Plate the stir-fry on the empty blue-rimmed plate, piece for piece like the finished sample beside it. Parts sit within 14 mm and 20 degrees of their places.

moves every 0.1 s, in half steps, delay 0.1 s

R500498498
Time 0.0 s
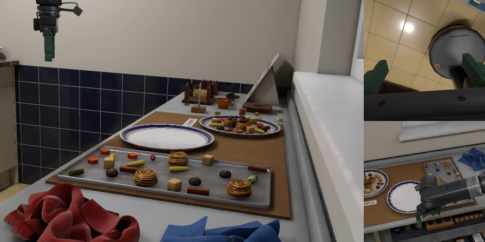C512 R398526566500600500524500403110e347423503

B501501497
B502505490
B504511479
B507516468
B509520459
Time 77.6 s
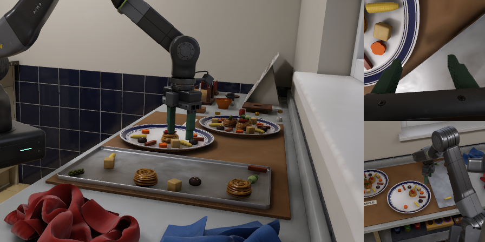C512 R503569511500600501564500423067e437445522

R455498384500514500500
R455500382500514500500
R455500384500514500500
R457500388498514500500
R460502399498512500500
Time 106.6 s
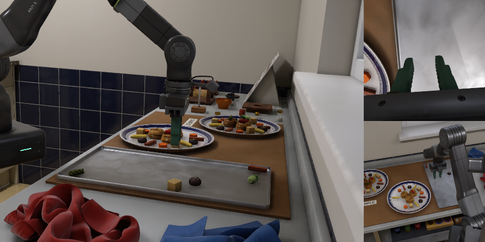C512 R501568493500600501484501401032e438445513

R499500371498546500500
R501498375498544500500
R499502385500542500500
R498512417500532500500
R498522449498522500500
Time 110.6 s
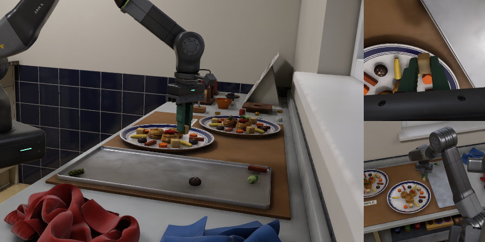C512 R506566523500600499433499426018e438445527

R507498626
R507498626500502500500
R507498626500504500509
R506506624
R507516614502502500497
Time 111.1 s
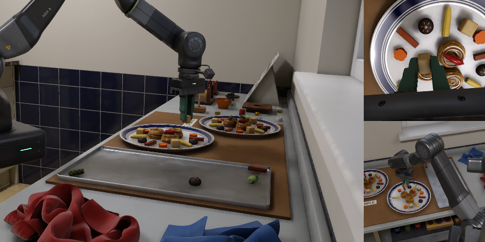C512 R509566557500600499431500428018e437449544

R503536579
R501550542
R500550514502500498509
R500540504
R498526498
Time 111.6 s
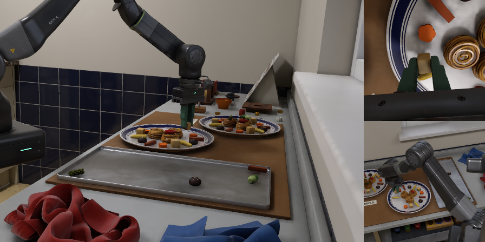C512 R510577573500600500430500428019e441457555

R498518498500500500514
hold
hold
R498498500
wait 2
R498478498
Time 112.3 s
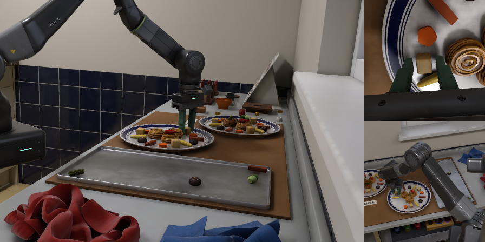C512 R510580573500600500430500428033e443460556

R501456494500500500485
R516446468500494500500
R533452439500490500500
R549468411500486500500
R557486396498484498500
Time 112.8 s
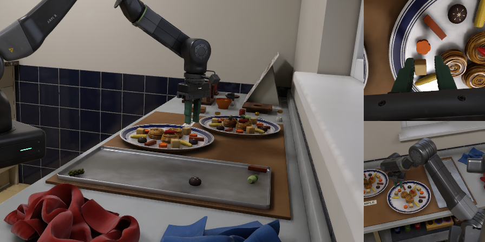C512 R515570564500600500434500425019e441456551

R559498388498484498500
R561498388498486500500
R561498388500486500500
R561498390500484498500
R559500390498484498500
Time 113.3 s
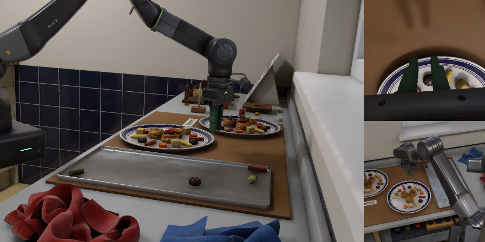C512 R532569534500600500446500416018e451461536

R559498390498484498500
R559498390498486498500
R559498390498486498500
R557498396500486500500
R552500403500486500500
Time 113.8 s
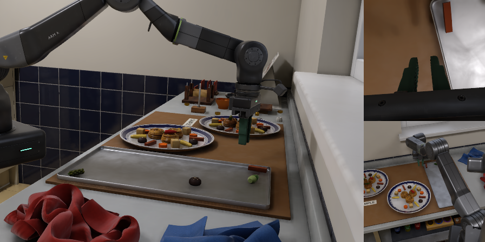C512 R549569504501600499458500409018e462475521

R537508428498490498500
R521514454498492498500
R510508481
hold
R498498500
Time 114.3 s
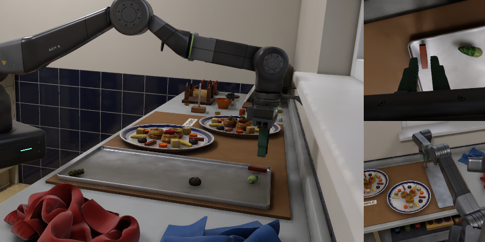C512 R557572490501600499465500406018e468489512

hold
hold
R496502500
R496508500
R498510500
R498510500
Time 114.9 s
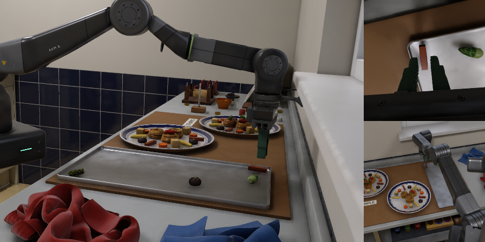C512 R557573490502600499465500406018e468489512

R498508500
R496508500
R496508500
R498510500
R498510500
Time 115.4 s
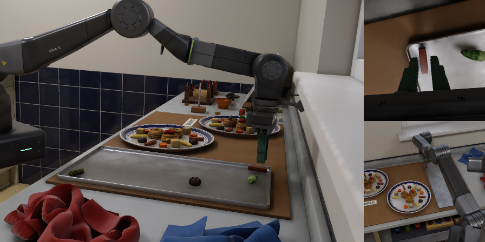C512 R557576490502600499465500406018e469491512

R498508500
R496508500
R496510500
R498510500
R498510500
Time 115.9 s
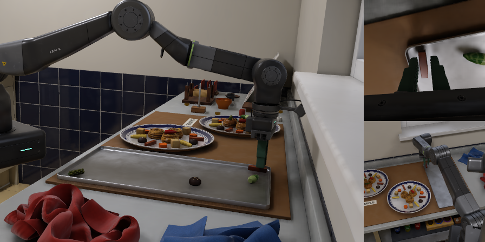C512 R557579490502600499465500406018e469492512

R498510502
R496508502
R496506500
R498504498
hold
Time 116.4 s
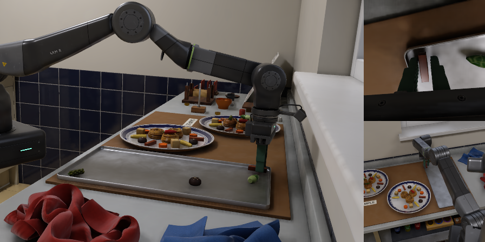C512 R557582490502600499465500406018e470494512

hold
hold
hold
R496498500500500498497
R496498500500500498496
hold
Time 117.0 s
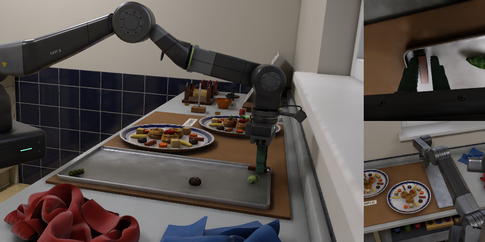C512 R557583490502600499465500406018e470494512

hold
hold
R498498502500500500497
hold
R498498500
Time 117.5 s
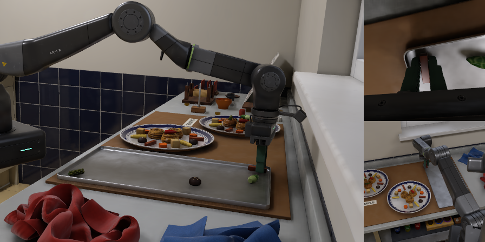C512 R557583490502600499465500406012e470494512

hold
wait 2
R496478500
R491456505500502500500
R475436525500510500500
R456434551500518500500
